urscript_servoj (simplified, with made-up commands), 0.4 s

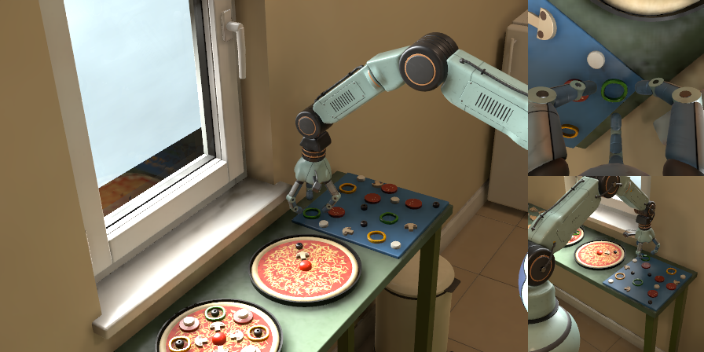R joints 7 55 70 1 44 -8, 621 -82 42, 7 -1 -100, 100 0 7, 60, tips 0 -38 140, 33 19 139, -33 19 139. Torso joints 284. Base. Camera -81 1436 1097, 42 -76 -50, -89 -46 -5
servoj([0.1236, 0.9527, 1.2179, 0.0150, 0.7751, -0.1347])
rq_move(147)
set_thumb([0.000, -0.038, 0.140])
set_index([0.033, 0.019, 0.139])
set_middle([-0.033, 0.019, 0.139])
set_torso([0.284])
set_base([0.000, 0.000, 0.0000])

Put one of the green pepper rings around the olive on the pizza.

servoj([0.1334, 0.9652, 1.2100, 0.0122, 0.7613, -0.1336])
rq_move(146)
set_index([0.033, 0.019, 0.140])
